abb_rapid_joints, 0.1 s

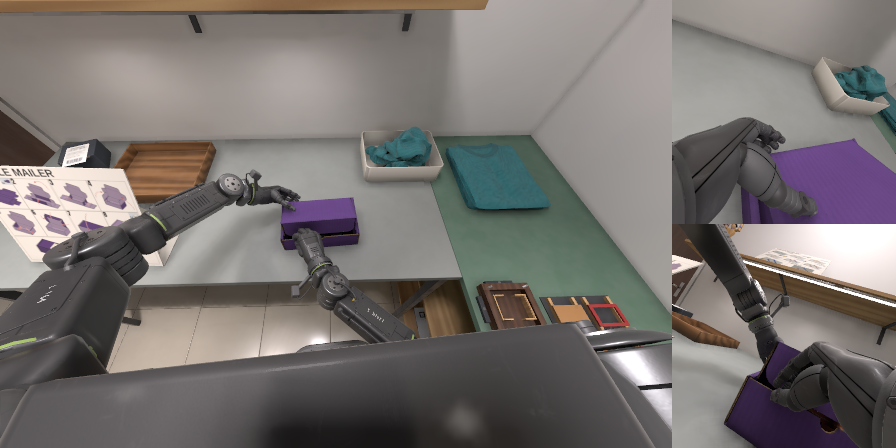R joints -4 7 -46 99 -67 -26 86, 444 78 80, 59 42 -69, 74 6 67, 2, tips 13 32 105, 18 46 105, 3 47 105, -10 47 102, -23 49 92. L joints 57 34 -82 63 120 -38 25, 577 83 88, -33 -82 -47, -89 10 45, 76, tips 17 5 104, 18 -83 105, 3 -83 105, -10 -84 102, -23 -83 88. Torso joints 805. Base. Head -6 57. Camera 122 -5 661, 53 -5 -84, -10 -100 0
T_ROB_R: MoveAbsJ [-4.0,6.7,-46.0,98.8,-66.5,-26.1,86.0], vmax, fine, tool0;
T_ROB_R: g_MoveTo 1.9;
T_ROB_R: Set_thumb [12.8,32.1,105.0];
T_ROB_R: Set_index [17.7,46.5,105.5];
T_ROB_R: Set_middle [3.2,46.8,105.4];
T_ROB_R: Set_ring [-10.5,47.3,102.2];
T_ROB_R: Set_little [-23.1,48.9,91.8];
T_ROB_L: MoveAbsJ [57.3,33.9,-81.8,63.2,120.3,-37.6,24.8], vmax, fine, tool0;
T_ROB_L: g_MoveTo 75.6;
T_ROB_L: Set_thumb [16.7,5.1,103.9];
T_ROB_L: Set_index [17.6,-83.4,105.4];
T_ROB_L: Set_middle [3.2,-82.8,105.0];
T_ROB_L: Set_ring [-10.5,-83.8,102.5];
T_ROB_L: Set_little [-23.4,-83.0,87.9];
Set_torso [804.7];
Set_base [0.0,0.0,0.0];
Set_head [-5.6,57.4];

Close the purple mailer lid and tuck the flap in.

T_ROB_R: MoveAbsJ [-7.8,8.5,-47.2,103.1,-69.5,-27.3,87.2], vmax, fine, tool0;
T_ROB_R: g_MoveTo 1.8;
T_ROB_R: Set_thumb [13.0,32.2,105.0];
T_ROB_R: Set_index [17.8,46.4,105.5];
T_ROB_R: Set_middle [3.2,47.0,105.5];
T_ROB_R: Set_ring [-10.7,50.6,103.2];
T_ROB_L: MoveAbsJ [53.0,36.5,-79.0,68.8,119.3,-29.5,18.2], vmax, fine, tool0;
T_ROB_L: g_MoveTo 74.4;
T_ROB_L: Set_thumb [8.2,3.2,103.9];
T_ROB_L: Set_index [17.7,-83.4,105.4];
T_ROB_L: Set_middle [3.3,-83.0,105.0];
T_ROB_L: Set_little [-23.8,-83.4,88.4];
Set_base [0.0,-0.1,0.0];
